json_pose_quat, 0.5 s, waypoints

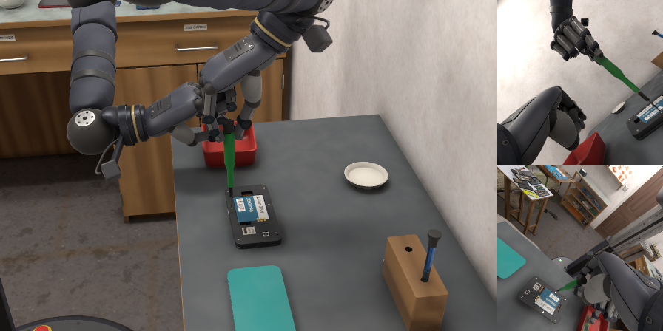R 428 -93 1025, -2 2 -100, -95 -31 1, 1, tips 15 37 124, 16 61 125, 7 45 63, -10 43 56, -22 42 51. L 419 21 961, 83 26 -49, -51 2 -86, 0, tips 21 -44 81, 17 -48 124, 6 -44 74, -10 -40 66, -23 -38 60. Base. Camera 509 -868 1489, -6 83 -56, 100 7 -1
{"right": {"position": [0.428, -0.093, 1.025], "rotation": [0.003, -0.809, 0.588, 0.015], "gripper": 0.001, "thumb": [0.015, 0.037, 0.124], "index": [0.016, 0.061, 0.125], "middle": [0.007, 0.045, 0.063], "ring": [-0.010, 0.043, 0.056], "little": [-0.022, 0.042, 0.051]}, "left": {"position": [0.419, 0.021, 0.961], "rotation": [0.430, -0.649, 0.570, -0.264], "gripper": 0.000, "thumb": [0.021, -0.044, 0.081], "index": [0.017, -0.048, 0.124], "middle": [0.006, -0.044, 0.074], "ring": [-0.010, -0.040, 0.066], "little": [-0.023, -0.038, 0.060]}, "base": [0.000, 0.000, 0.000]}

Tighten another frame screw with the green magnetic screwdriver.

{"right": {"position": [0.429, -0.091, 1.026], "rotation": [-0.009, -0.809, 0.588, 0.016], "gripper": 0.000, "thumb": [0.016, 0.055, 0.117], "index": [0.019, 0.044, 0.118], "ring": [-0.010, 0.042, 0.056], "little": [-0.021, 0.041, 0.051]}, "left": {"index": [0.017, -0.048, 0.125], "middle": [0.006, -0.044, 0.075]}}
